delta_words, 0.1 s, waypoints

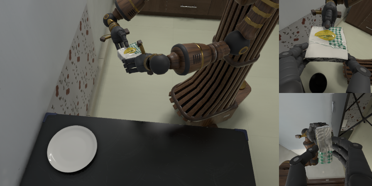R -54 822 847, 41 0 -91, 0 100 0, 34, tips 0 -27 145, 23 25 146, 0 25 147, -23 25 146. L -5 809 755, -37 64 67, 88 0 48, 96, tips 0 60 145, 23 -53 146, 0 -54 146, -23 -50 147. Camera 1713, 1 82 58, 100 -1 0

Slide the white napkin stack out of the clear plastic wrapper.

R left 3 away 5 close 18t500507500i500493500m500493500r500494500 L right 0 tipaway 0 close 15t500493501i500502500m500503500r500502500
